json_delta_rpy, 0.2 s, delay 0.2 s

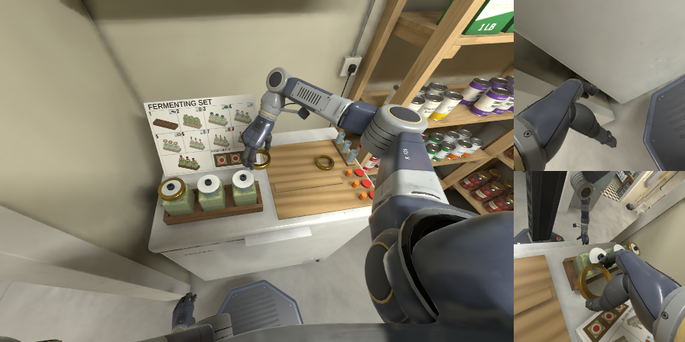R 507 -129 1029, 0 0 -100, -57 82 0, 73, tips 15 4 124, 24 92 126, 6 92 125, -10 42 56, -22 42 51. L 171 236 521, 0 0 -100, -100 1 0, 96, tips 15 12 123, 21 -106 124, 4 -106 125, -13 -107 122, -28 -104 102. Base. Head -14 52. Camera 106 -20 1483, 60 -15 -79, -25 -97 0

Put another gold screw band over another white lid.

{"right": {"position": {"x": -10.2, "y": 45.5, "z": 0.1}, "rotation": {"roll": 0.1, "pitch": 0.1, "yaw": 13.8}, "grip": 0.61, "thumb": {"thumb_x": -1.0, "thumb_y": -1.8, "thumb_z": 0.9}, "middle": {"middle_x": 1.0, "middle_y": 1.8, "middle_z": 0.9}}, "left": {"position": {"x": 0.1, "y": 0.3, "z": -0.2}}}
